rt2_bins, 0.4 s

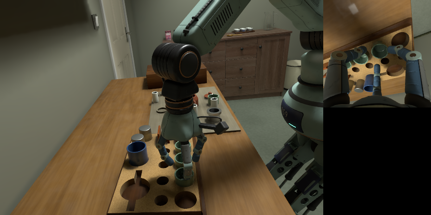R 498 346 82, 0 -1 -100, 83 56 0, 56, tips 0 -36 146, 31 18 146, -31 18 146. Base. Camera 520 782 437, 3 -91 -41, -99 1 -11

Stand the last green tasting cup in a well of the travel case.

0 108 73 161 129 128 137 145 128 126 129 129 129 129 126 129 129 128 128 128
